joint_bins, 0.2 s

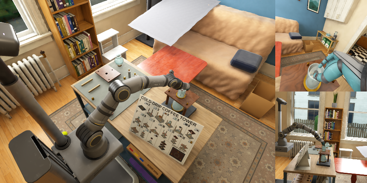R joints 0 46 -21 66 13 26 44, 700 -130 255, 37 28 -89, 60 -80 0, 11, tips 12 23 104, 13 56 105, 5 37 61. Torso joints 586. Base. Camera -29 -431 1063, 46 47 -75, 70 -71 -1

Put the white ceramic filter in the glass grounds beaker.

129 116 129 136 127 131 123 36 128 128 128 128 128 128 128 127 129 128 128 128 128
